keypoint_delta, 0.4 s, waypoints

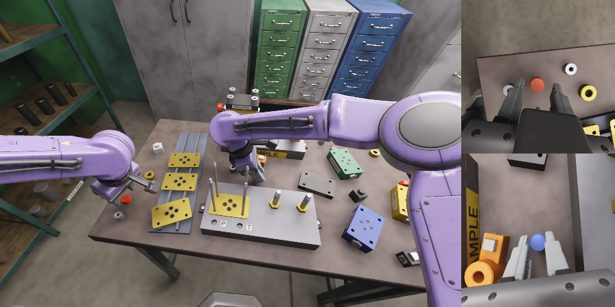R 88 487 351, 46 89 -1, -3 0 -100, 24. L -296 464 270, -33 93 15, 41 0 91, 42. Base. Camera 516, 0 74 67, 100 0 0

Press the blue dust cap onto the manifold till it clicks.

R499466498499501478501501523 L500500500 B500500500
